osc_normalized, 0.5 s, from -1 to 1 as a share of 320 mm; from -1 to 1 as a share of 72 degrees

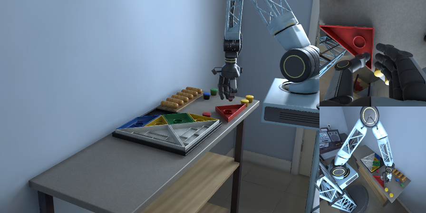R 418 -349 80, -3 4 -100, 57 -82 -4, 14, tips 0 -20 176, 30 17 178, 0 17 178, -30 17 178. Camera -6 1749 805, 34 -87 -35, -93 -36 0

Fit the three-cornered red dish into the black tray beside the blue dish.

[-0.005, 0.006, -0.120, -0.006, -0.003, 0.000, 0.80, 0.000, 0.000, 0.000, 0.000, 0.000, 0.000, 0.000, 0.000, 0.000, 0.000, 0.000, 0.000]
